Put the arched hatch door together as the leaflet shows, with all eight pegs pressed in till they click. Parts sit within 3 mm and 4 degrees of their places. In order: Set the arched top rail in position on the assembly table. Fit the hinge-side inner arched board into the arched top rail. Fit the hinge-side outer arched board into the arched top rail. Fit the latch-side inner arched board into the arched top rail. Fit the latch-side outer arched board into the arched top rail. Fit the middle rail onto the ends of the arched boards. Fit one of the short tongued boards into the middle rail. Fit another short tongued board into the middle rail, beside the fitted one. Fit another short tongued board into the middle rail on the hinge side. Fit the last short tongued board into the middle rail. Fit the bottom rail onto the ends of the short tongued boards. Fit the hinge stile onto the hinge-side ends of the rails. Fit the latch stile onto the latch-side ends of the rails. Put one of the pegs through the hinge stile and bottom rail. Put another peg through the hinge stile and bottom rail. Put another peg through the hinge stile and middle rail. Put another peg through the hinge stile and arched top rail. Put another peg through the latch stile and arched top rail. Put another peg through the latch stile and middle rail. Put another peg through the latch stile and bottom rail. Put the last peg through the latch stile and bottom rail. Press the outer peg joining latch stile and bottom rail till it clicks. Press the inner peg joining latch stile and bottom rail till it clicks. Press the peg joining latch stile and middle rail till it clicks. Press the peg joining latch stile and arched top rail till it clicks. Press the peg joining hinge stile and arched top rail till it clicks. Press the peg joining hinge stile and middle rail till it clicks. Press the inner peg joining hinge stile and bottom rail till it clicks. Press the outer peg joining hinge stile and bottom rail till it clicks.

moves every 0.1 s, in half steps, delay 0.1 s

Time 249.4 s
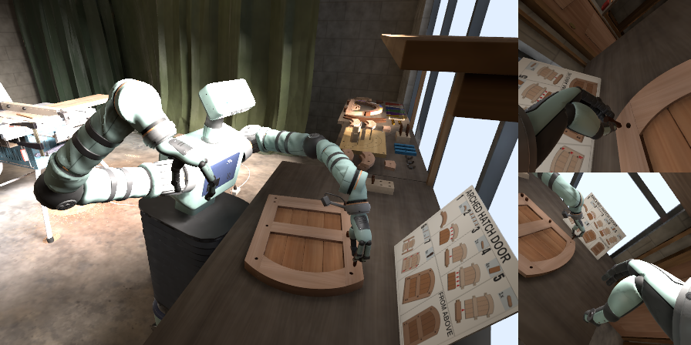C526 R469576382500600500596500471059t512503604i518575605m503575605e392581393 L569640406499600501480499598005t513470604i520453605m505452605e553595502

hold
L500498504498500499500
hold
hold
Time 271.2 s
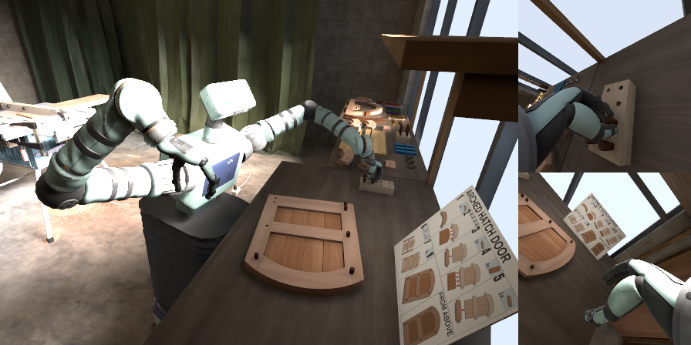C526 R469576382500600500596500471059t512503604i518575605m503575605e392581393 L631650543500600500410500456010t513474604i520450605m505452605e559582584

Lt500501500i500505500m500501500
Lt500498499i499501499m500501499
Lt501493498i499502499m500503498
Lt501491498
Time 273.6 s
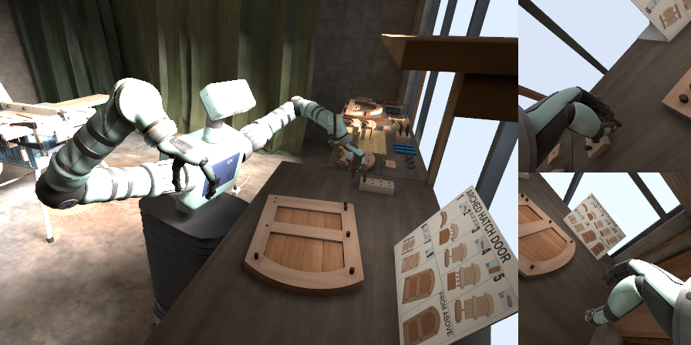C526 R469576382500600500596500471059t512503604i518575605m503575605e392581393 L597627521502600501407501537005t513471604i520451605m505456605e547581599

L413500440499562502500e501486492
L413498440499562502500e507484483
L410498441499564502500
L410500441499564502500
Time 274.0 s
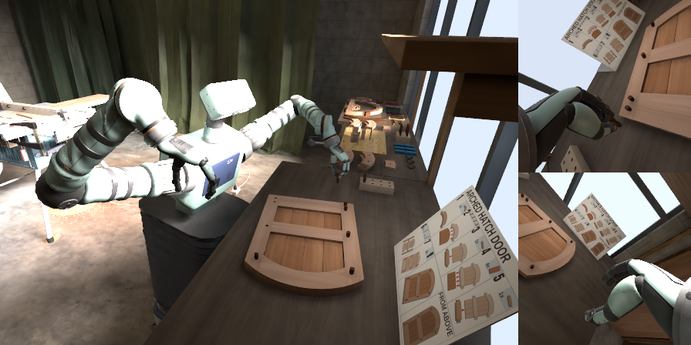C526 R469576382500600500596500471059t512503604i518575605m503575605e393581393 L578627508501600501434500575005t513471604i520451605m505456605e547579598

L411498439499564502500
L410498441499564502500
L410500441499564502500t500491497m500503499
L411500439500564504500
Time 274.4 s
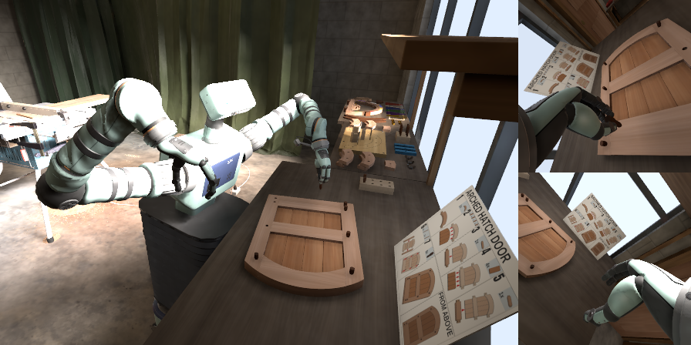C526 R469576382500600500596500471059t512503604i518575605m503575605e393581393 L559627495502600501477500597005t513471604i520451605m505456605e551575591

L411498439501564503500
L410498441499564502500e530482415
L410500441498564504500e529486408
L411500439499564502500
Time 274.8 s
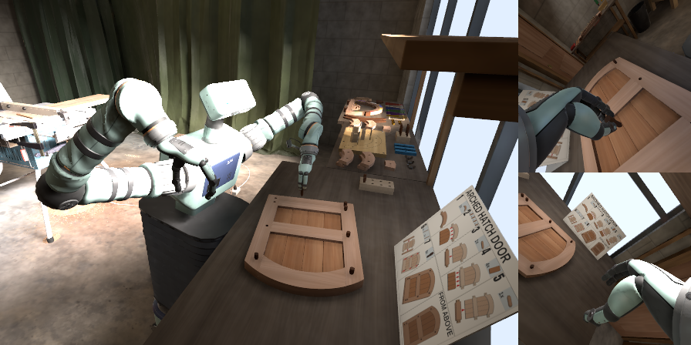C526 R469576382500600500596500471059t512503604i518575605m503575605e393581393 L540627482501600501525499597005t513471604i520451605m505455605e558571575

L413504440499562502500
L412526442499562502500
L415548445499560502500
L433558458498548504500
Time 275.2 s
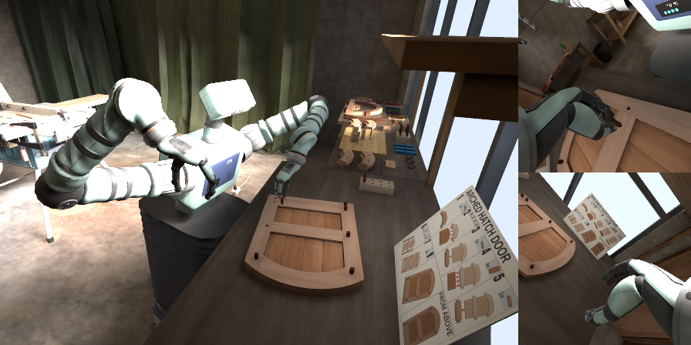C526 R469576382500600500596500471059t512503604i518575605m503575605e392581393 L521630469502600501566498575005t513471604i520451605m505455605e563572551

L454556471498532504500e507544424
L477536488499516502500
L492512499
hold
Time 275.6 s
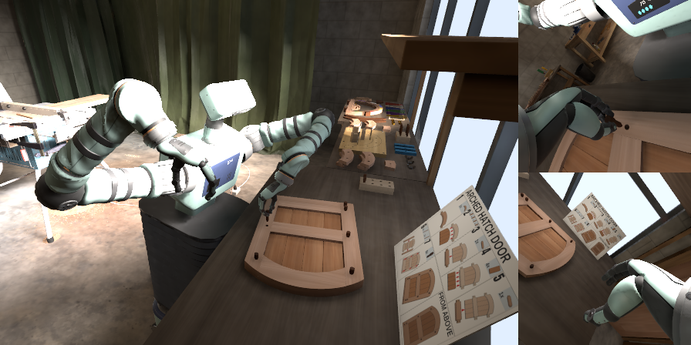C526 R469576382500600500596500471059t512503604i518575605m503575605e392581393 L510641462500600501584499555005t513471604i520451605m505455605e565580534

hold
L499498502
hold
hold
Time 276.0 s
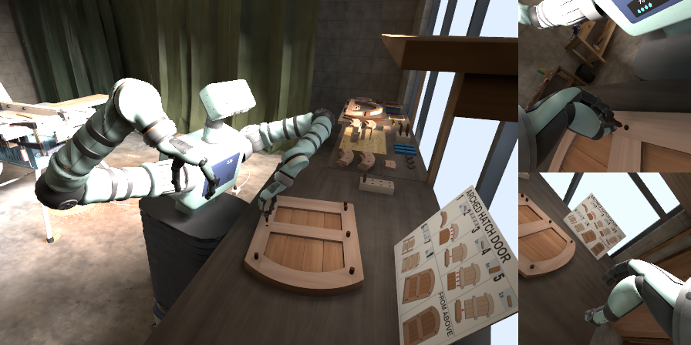C526 R469576382500600500596500471059t512503604i518575605m503575605e392581393 L510641462500600501584500555005t513471604i520451605m505455605e565580534

hold
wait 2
L500498504
hold
hold
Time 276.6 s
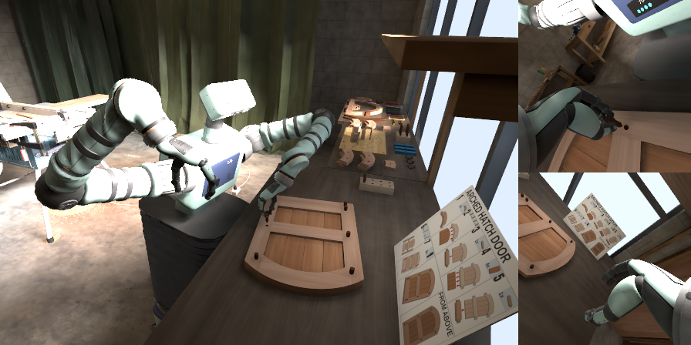C526 R469576382500600500596500471059t512503604i518575605m503575605e392581393 L510641462500600501584500555005t513471604i520451605m505455605e565580534

hold
L499504502
L499510502504500502500
L500510504
L500510504504500502500
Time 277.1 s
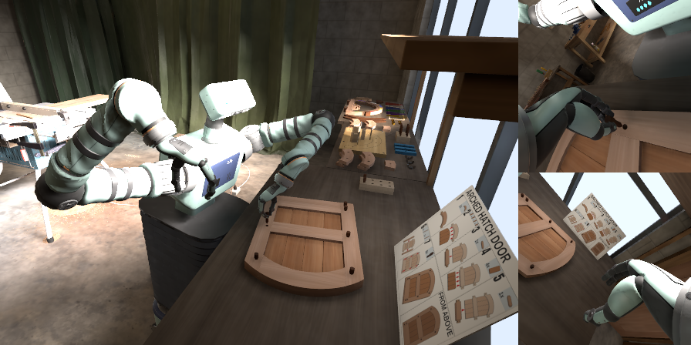C526 R469576382500600500596500471059t512503604i518575605m503575605e392581393 L510643462500600502584499555005t513471604i520451605m505455605e565581534

L501514503t499492497i499507497m500502499
L499518502
L498522504
L498524504
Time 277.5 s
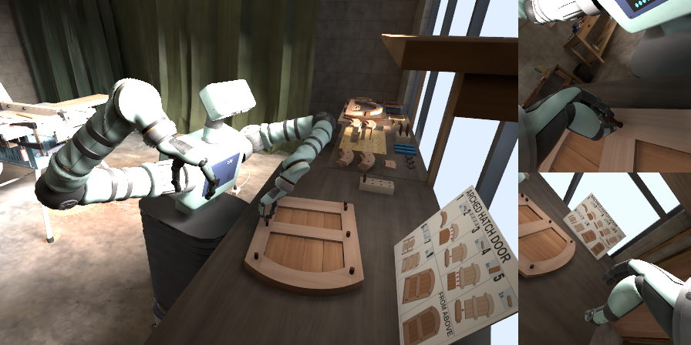C526 R469576382500600500596500471059t512503604i518575605m503575605e392581393 L510646462499600504584499555005t511471604i520452605m505455605e566583533

L499518502
L499510502t501493498i499504499
Lt500498500i500501500m500501500
Lt500501500i500499500m500499500
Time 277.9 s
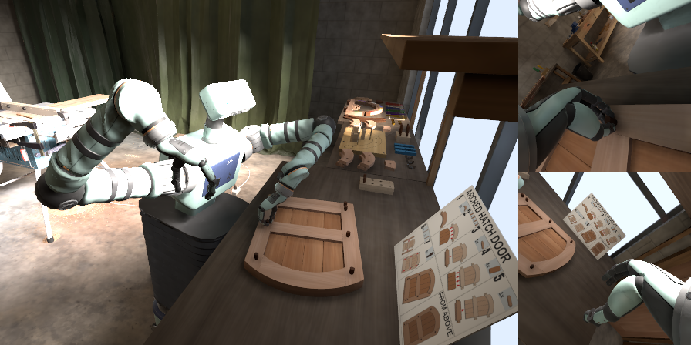C526 R469576382500600500596500471059t512503604i518575605m503575605e392581393 L510651462499600504584499555005t511471604i520452605m505455605e566586532

Lt500501500
Lt500502500i500498500m500498500
Lt500502500i500498500m500497500
Lt501506500i500494500m500492500
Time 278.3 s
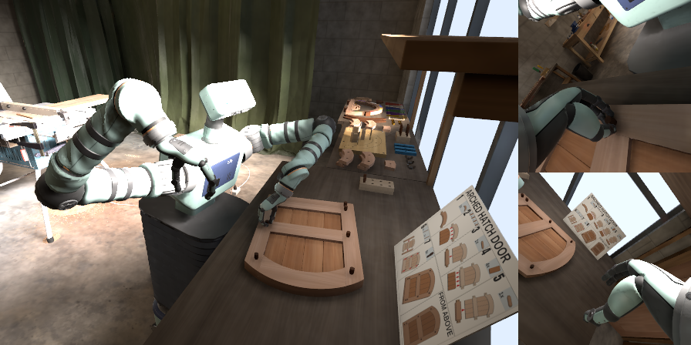C526 R469576382500600500596500471059t512503604i518575605m503575605e392581393 L510651462499600504584499555008t511473604i521451605m505454605e566586532

Lt501505500m500491500
Lt501503500i500495500
Lt501501500
hold
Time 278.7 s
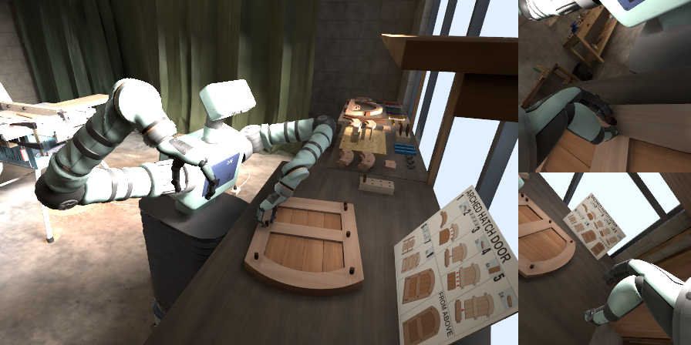C526 R469576382500600500596500471059t512503604i518575605m503575605e392581393 L510651462499600504584499555021t512478604i521444605m505444605e566586532

hold
hold
L502476505t501502500i499498500m501498500
L509454510500496500500
L531446529500484500500e500466555
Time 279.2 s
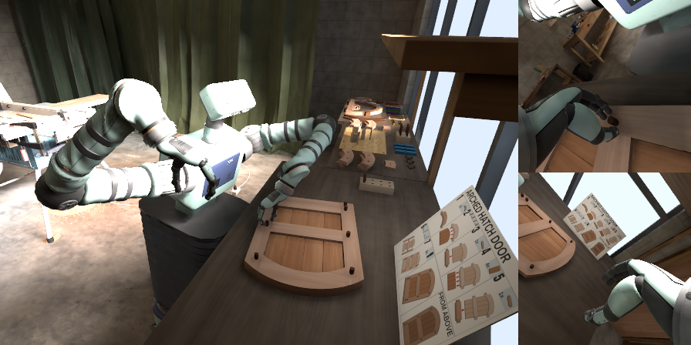C526 R469576382500600500596500471059t512503604i518575605m503575605e392581393 L511648462499600504583499555024t513479604i520443605m505443605e566585532

L558448552500472500500m500499500e500466594
L582460573498462499500e498478626
L598476584498456499500e489490641
L603490589500452500500
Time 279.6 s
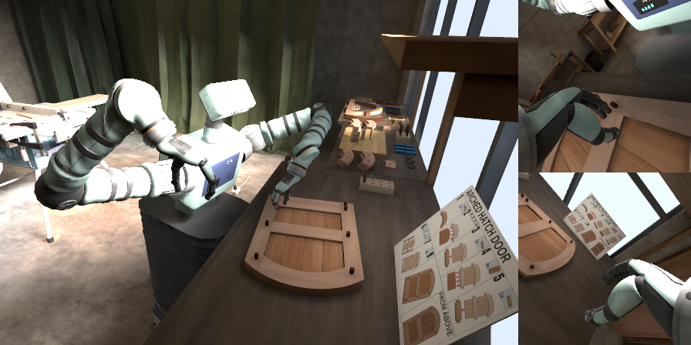C526 R469576382500600500596500472059t512503604i518575605m503575605e392581393 L525638474499600502568500573026t513480604i520442605m506442605e566578552

L603496589503452499500
L604498587501452498500
L604498587501452498500
L603498589501452498500
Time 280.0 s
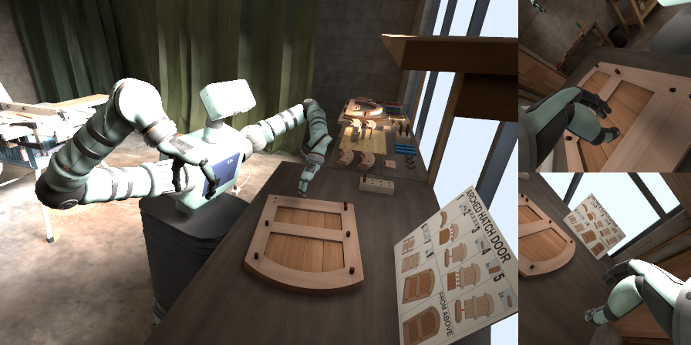C526 R469576382500600500596500471059t512503604i518575605m503575605e392581393 L548638492498600500538500593026t513480604i520442605m506441605e559580582

L603498589501452498500
L603498589501452498500
L603498589501452498500
L604498587503450499500
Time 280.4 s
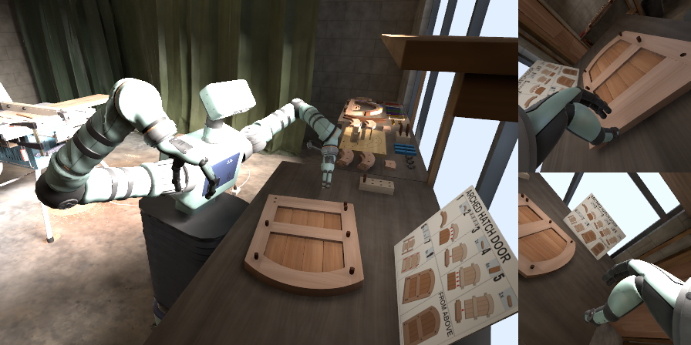C526 R469576382500600500596500471059t512503604i518575605m503575605e392581393 L571638511498600499502501600026t513480604i520442605m506441605e548584600

L604498587503450499500
L603498589502452496500
L603498589502452496500
L603498589501452498500
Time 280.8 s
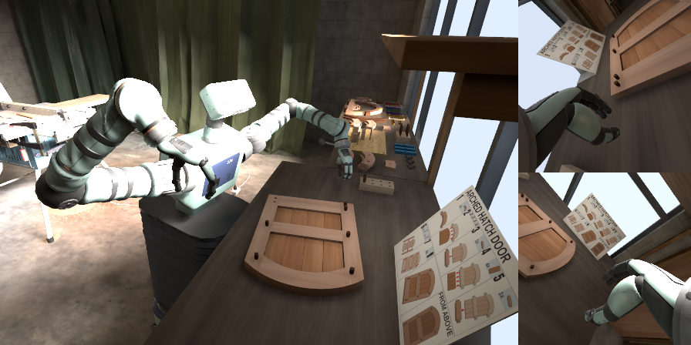C526 R469576382500600500596500471059t512503604i518575605m503575605e392581393 L594638530499600499466500594026t513480604i520442605m506441605e541585607

L604500587501452498500
L602506586503452497500
L596510581503454497500
L571510562502464496500
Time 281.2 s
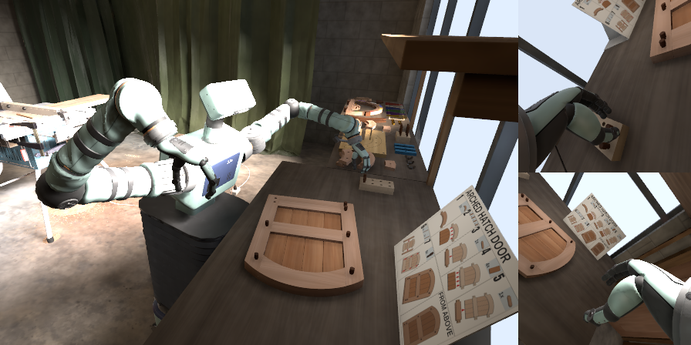C526 R469576382500600500596500471059t512503604i518575605m503575605e392581393 L617639548499600499435500576026t513480604i520442605m506441605e541586606

L544510539501478498500
L521506518501490498500
L505500504
hold
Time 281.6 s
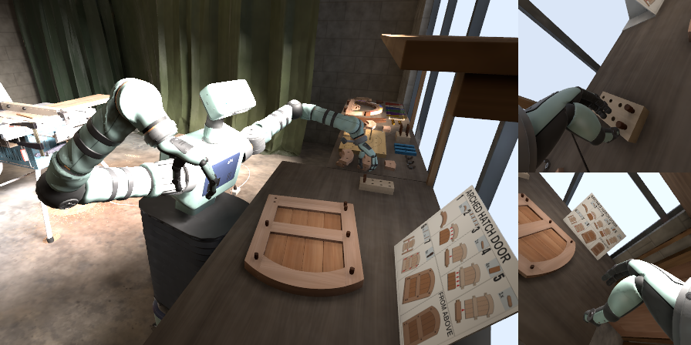C526 R469576382500600500596500471059t512503604i518575605m503575605e392581393 L625641555500600499425500567026t513480604i520442605m506441605e544586604

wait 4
L498496499
hold
hold
hold
L498510499
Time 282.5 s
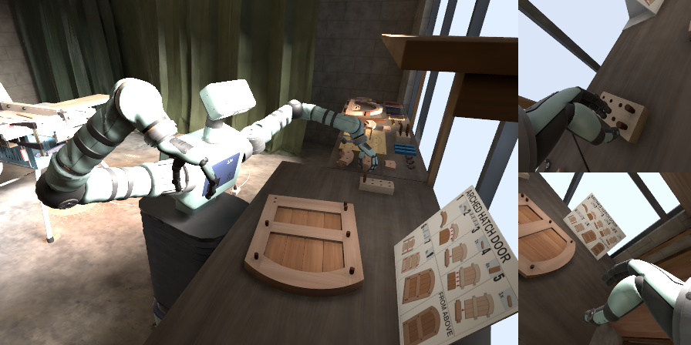C526 R469576382500600500596500471059t512503604i518575605m503575605e392581393 L625641555500600500425501567026t513480604i520442605m506441605e544586604

L501524498502500501500
L501534498
L500538500
L497526501
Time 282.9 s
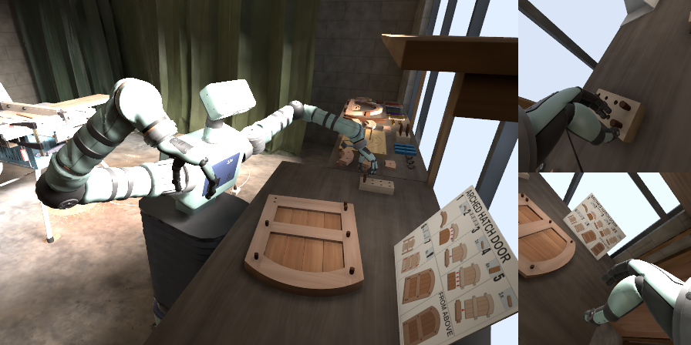C526 R469576382500600500596500471059t512503604i518575605m503575605e392581393 L626647555500600500425500567026t513480604i520442605m506441605e545587603

Lt500498501i500502501m500503500
L497498501t500496501i500504501m500505500
Lt500496500i500505500m500505500
Lt500495500i500507500m500506500
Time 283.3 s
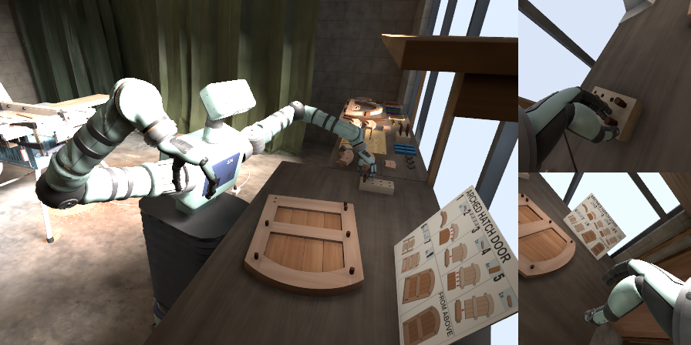C526 R469576382500600500596500471059t512503604i518575605m503575605e392581393 L626650555500600500425500567020t513478605i520444606m506445606e546587603

Lt500495500i500507500m500506500
Lt500495500i500507500m500506500
Lt500495500i500508499m500506500
Lt500498500i500507499m500506500
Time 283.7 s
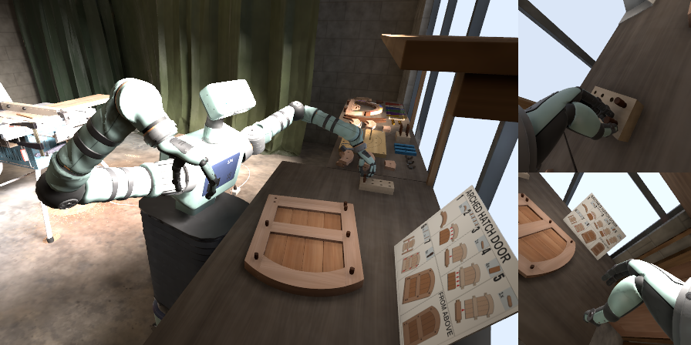C526 R469576382500600500596500471059t512503604i518575605m503575605e392581393 L626650555500600500425500567009t513473605i520452606m506452606e546588603

Lt500496499i500503499m500502499
Lt501490497i499503499m499502498
Lt501486495i499504498m499503497
Lm499504497
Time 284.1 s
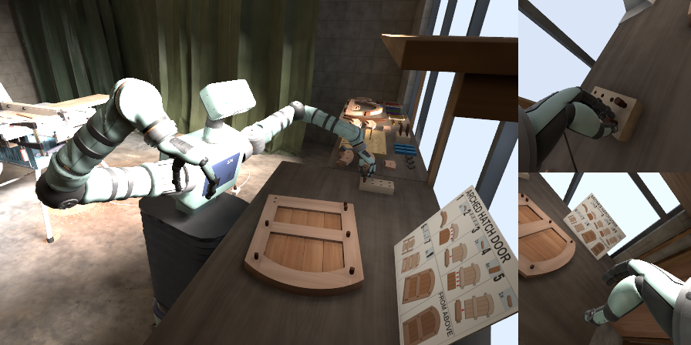C526 R469576382500600500596500471059t512503604i518575605m503575605e392581393 L626650555500600500425500567006t513472605i520454606m505453606e546587603

Lt501488496i498507497m500507497
Li498508497
hold
hold
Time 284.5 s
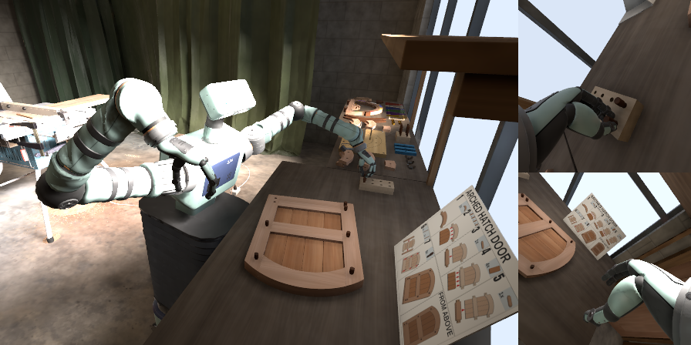C526 R469576382500600500596500471059t512503604i518575605m503575605e392581393 L626650555500600500425500567004t513470604i521454606m505453606e546587603

L498486499
L498474499
L497458501
L496446498
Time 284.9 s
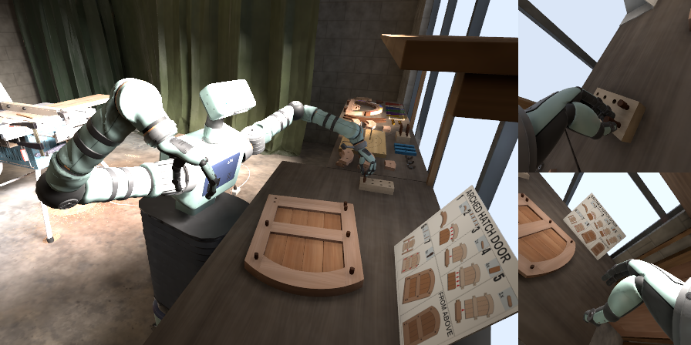C526 R469576382500600500596500471059t512503604i518575605m503575605e392581393 L626646555500600501425499567004t513471604i521454606m506453606e546587603

L490446489500504500500
L478450475500510500500
L457456444500522500500
L436466416500534500500
